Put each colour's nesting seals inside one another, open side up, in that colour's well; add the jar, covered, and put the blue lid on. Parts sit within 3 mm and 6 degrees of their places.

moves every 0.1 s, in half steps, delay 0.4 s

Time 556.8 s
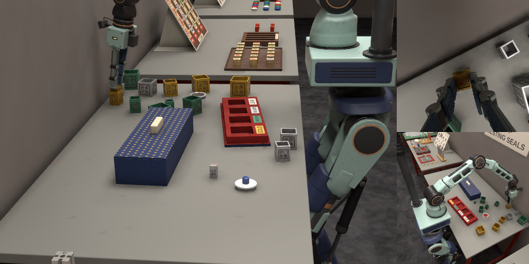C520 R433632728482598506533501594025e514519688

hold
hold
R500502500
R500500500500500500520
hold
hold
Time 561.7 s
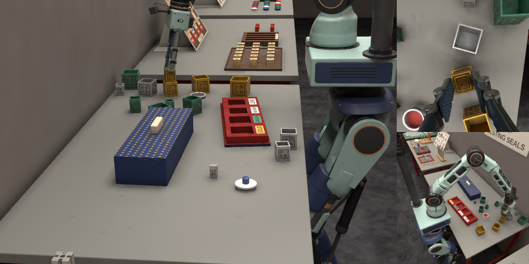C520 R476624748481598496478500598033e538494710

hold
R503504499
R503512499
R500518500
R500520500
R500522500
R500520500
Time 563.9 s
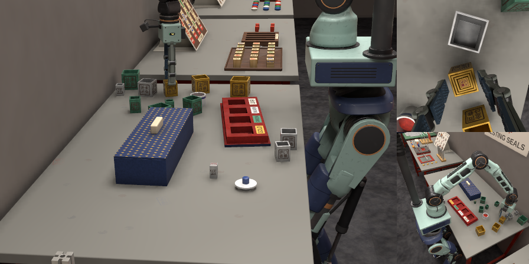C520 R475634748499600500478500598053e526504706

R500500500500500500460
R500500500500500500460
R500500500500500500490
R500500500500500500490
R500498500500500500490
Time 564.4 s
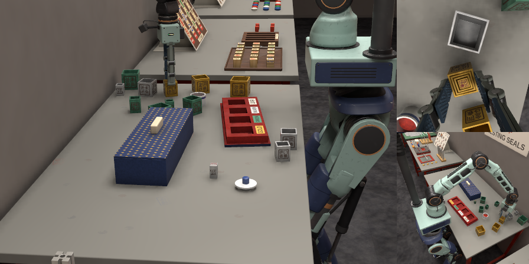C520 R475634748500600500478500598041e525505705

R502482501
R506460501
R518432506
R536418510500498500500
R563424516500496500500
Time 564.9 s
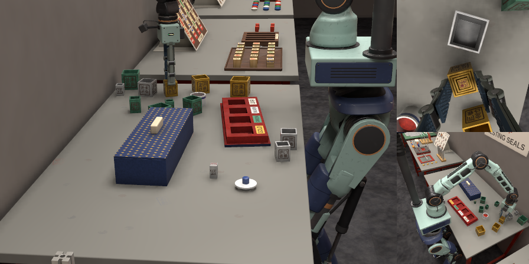C520 R476634748500600499478501598041e526505705

R583442521500494500500e555446493
R586466520500494500500e548458498
R573484518501496498500
R551502512
R528512507501498498500
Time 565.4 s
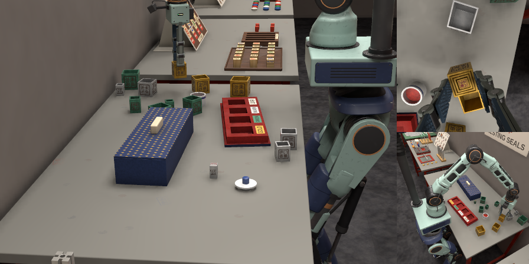C520 R488617751499600500476500597041e538491703

R511510502
R503504499
R500498500
hold
hold
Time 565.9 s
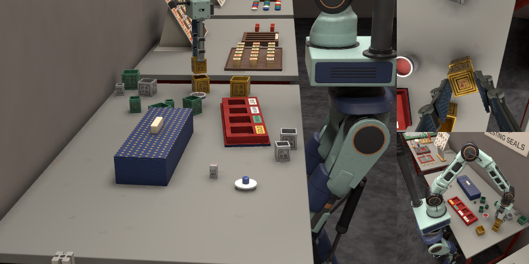C520 R500617754500600500473500596041e543488704

R501498498
R503502499
R504506498500502500500
R503506499
R501506498
R500506500
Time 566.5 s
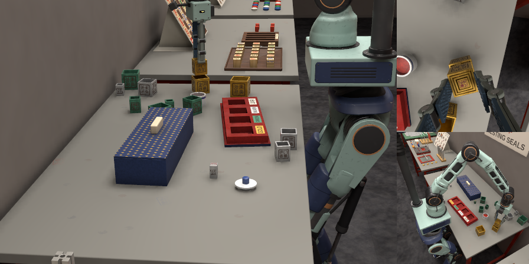C520 R500618754500600500473500596041e543488705

R500508500
R502506501
R503502499
R501498498
hold
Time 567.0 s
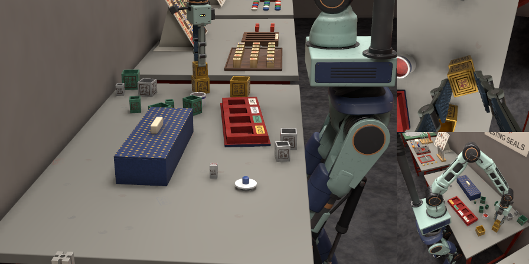C520 R501621754500600500474500597041e541489706

R500496500
hold
R500500500
R500508500
R500516500
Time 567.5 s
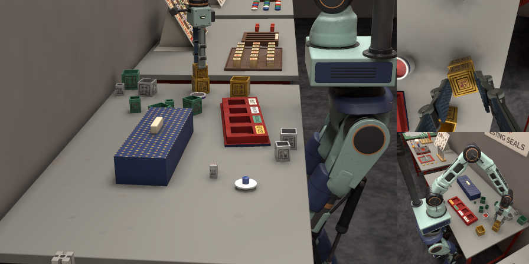C520 R501622754500600500474500597041e541490706

R500522500
R501524498
R501524498
R500516500
R500510500499500502520
R500504500
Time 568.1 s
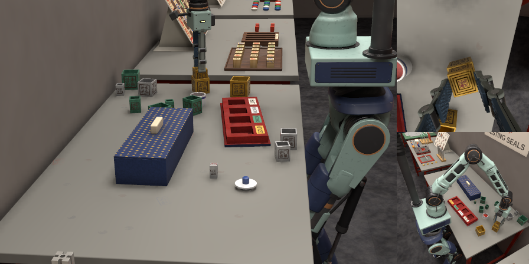C520 R501627754500600500474500597041e538492708

hold
hold
hold
R501506498
R503514499500500500460
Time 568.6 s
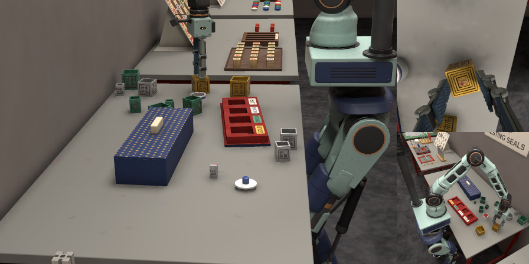C520 R501631754499600500474500597060e537494710

R502514501500500500460
R500506500500500500460
R500500500500500500460
R500500500500500500490
R500500500500500500490
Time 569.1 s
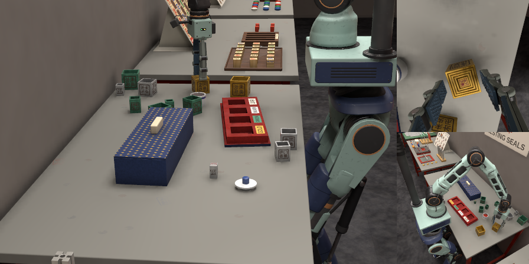C520 R501633754499600500474500597056e537495710

R500500500500500500490
R501484498
R506464497500502500500
R519438495500508500500
R538414487500516500500
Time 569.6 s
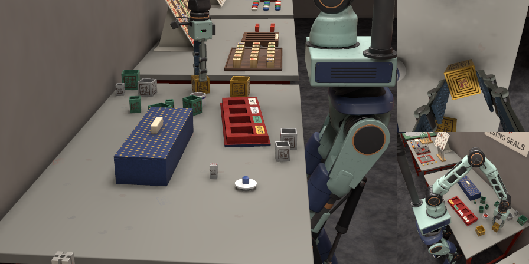C520 R501633754499600500474500597049e537495710

R558420481500526500500
R574438474500534500500
R586460469498538499500
R586468469498538499500
R577480471500534500500
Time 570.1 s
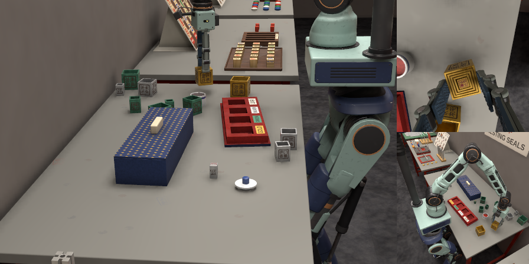C520 R506620752499600500483500598049e547485703

R564488478500528500500
R546500485498520499500
R528510491498512499500
R512512495e488508497
R504504498501502498500e487508495
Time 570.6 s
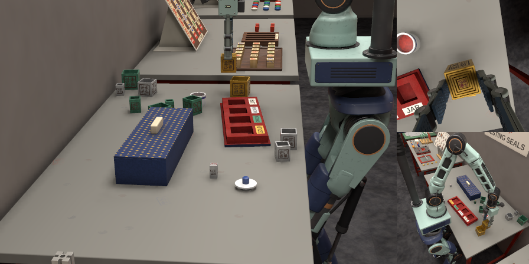C520 R528613744499600500515500599049e562475696

Re496502500
hold
hold
R500496500
R502500497
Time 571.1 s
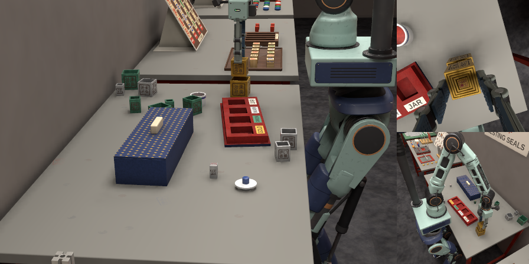C520 R533616742500600500524500597049e561476696

R505502496
R505504496
R501504498
R501506498
R500504500
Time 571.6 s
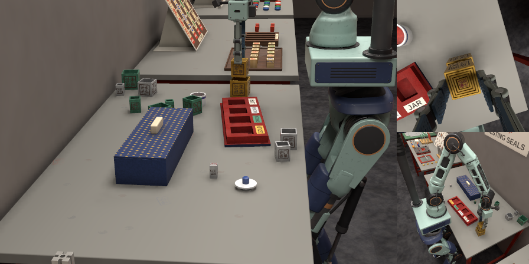C520 R534617742500600500524500597049e561476696

R501504498
R500504500
hold
hold
hold
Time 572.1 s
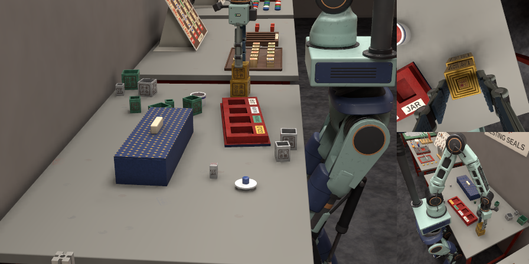C520 R534619741500600500524500597049e559477697

R500500500
R500508500
R500518500
R500524500
R501526498
R500524500
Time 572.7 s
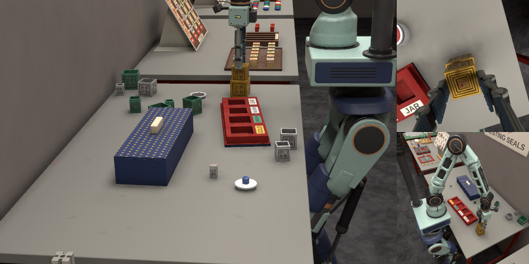C520 R534621741500600500524500597049e557478699

R501516498
R500510500500500500520
hold
hold
hold
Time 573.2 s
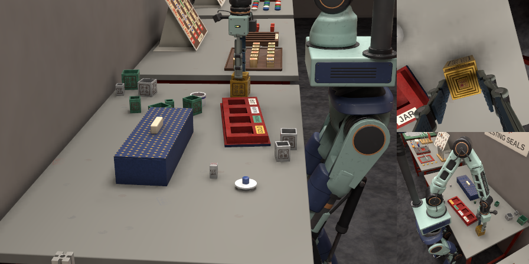C520 R534629741500600500524500597049e552482703

hold
hold
R502504501
R500518500
R500530500
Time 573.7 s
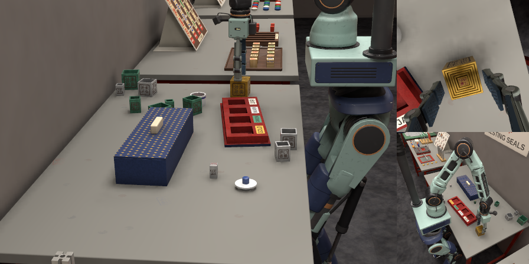C520 R534630741500600500524500597069e551482704

R500524500
R500508500
hold
R500500500499500502460
R500500500499500502460
R500500500500500500460
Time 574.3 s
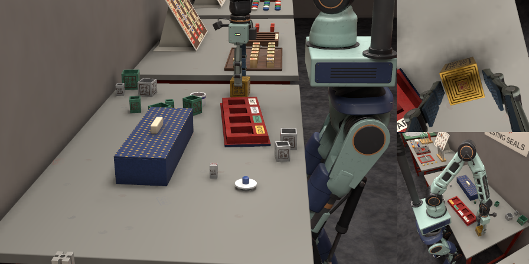C520 R534635741500600500524500597069e549484707

R500500500500500500460
R500500500500500500490
R500500500500500500490
R500496500500500500490
R498482496
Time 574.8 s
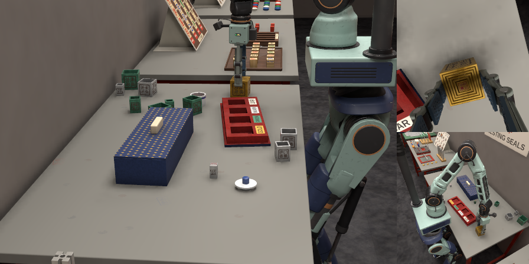C520 R534635741499600500524500597058e549484708

R495462488
R487444467500498500500
R477432440500494500500
R469448414500494500500
R469470400502494501500
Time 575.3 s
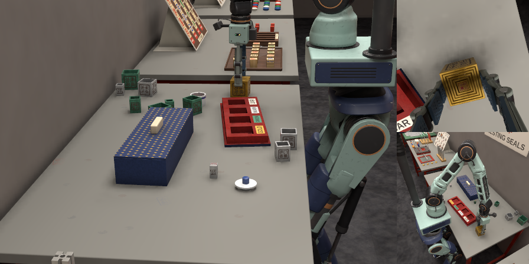C520 R534634741500600499524501597057e550484707

R471486392499492502500
R473488393497492501500
R480490393497494501500
R484490390500492500500
R489488389500492500500e516498449
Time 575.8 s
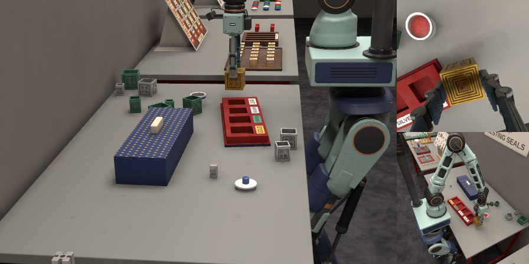C520 R527623721500600501519499598057e558476687

R491488390497492501500e517500452
R498488390497492501500e520500458
R502488390497492501500e523502460
R507488390497494501500e524502463
R511488391500494500500e524504463
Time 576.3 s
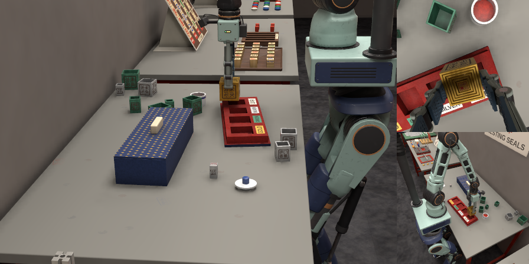C520 R522622692500600501512499599057e561475674

R516488391500492500500e526504464
R518488392497492501500e525506466
R519490405497494501500e520506470
R519492421497494501500e515508474
R514500445e505510480
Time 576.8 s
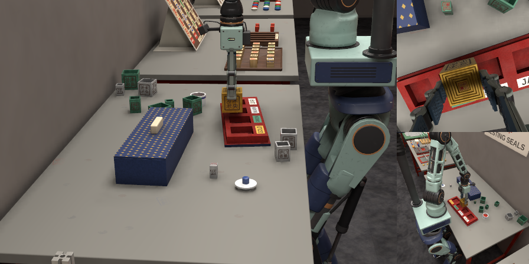C520 R523622662500600501505499600057e567475662

R509504468e496512486
R503502490500500500500e494508494
R499496497e497506501
hold
hold
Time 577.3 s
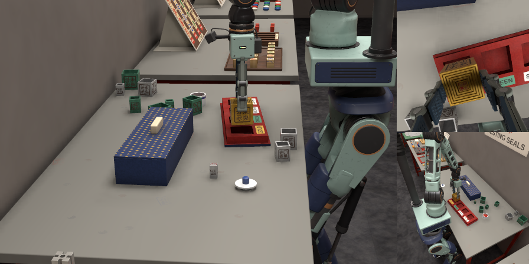C520 R527623641500600500500500600057e569477654

hold
hold
hold
hold
R499496502
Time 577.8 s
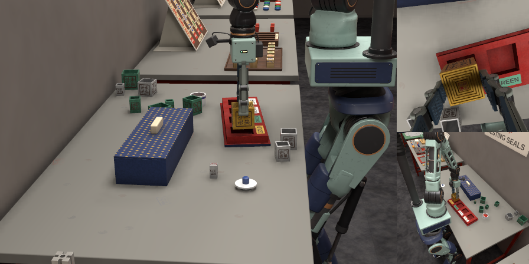C520 R527624640500600500500500600057e569477654

R498500503
R497502505500502500500
R498502503
R500502500
R500502500
R502502501
R502502501
R502502501
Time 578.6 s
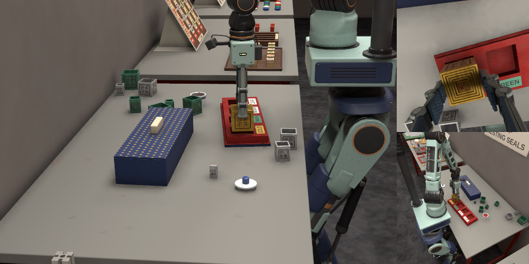C520 R527627641500600500501500600057e566478652

R500502500
R500502500
R500502500
R502502501
R502502501
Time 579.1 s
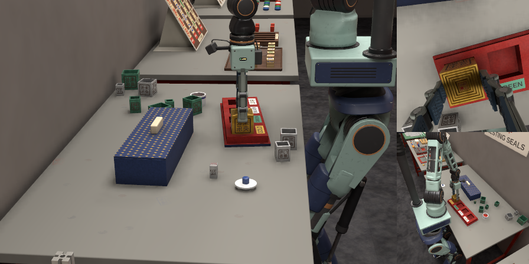C520 R527630641500600500501500600057e563480651

R500502500
R500502500
R500490500
hold
hold
